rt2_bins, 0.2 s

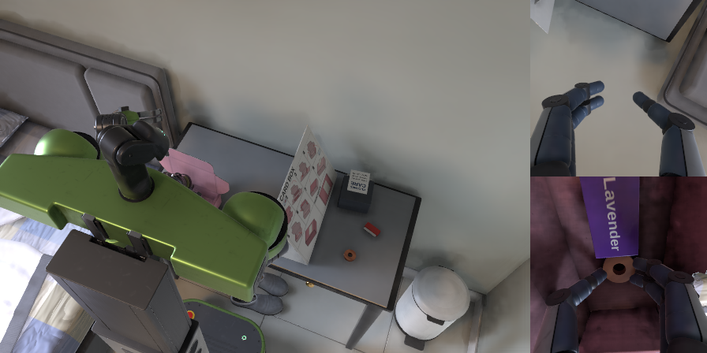R 430 214 30, 0 0 -100, -100 5 0, 32, tips 0 -25 145, 12 27 147, -12 22 146. L 533 338 388, 80 -33 -50, 10 90 -43, 40, tips 0 29 145, 12 -28 147, -12 -28 146. Base. Camera -331 -396 1633, 51 19 -84, 36 -93 1

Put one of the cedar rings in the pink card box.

0 128 128 128 128 128 128 220 128 124 130 128 133 130 128 130 129 128 128 128 128 128 128 175 128 128 128 128 128 128 128 128 128 128 128 128
